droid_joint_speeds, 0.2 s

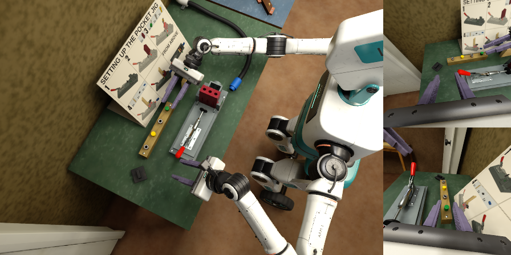R joints 65 -5 -40 45 -99 62 -53, 640 161 902, 18 85 -50, 98 -21 0, 36. L joints 91 96 -75 127 -103 64 32, 477 405 990, 71 -3 -71, -5 -100 0, 48. Torso joints 271. Base. Camera 360 568 2015, 13 -29 -95, -91 -40 0

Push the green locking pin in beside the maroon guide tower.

[0.01, -0.05, 0.00, -0.11, 0.01, -0.03, -0.07, 0.72, 0.00, 0.00, 0.00, 0.00, 0.00, 0.00, 0.00, 0.63, 0.000, 0.000, 0.000, 0.00]
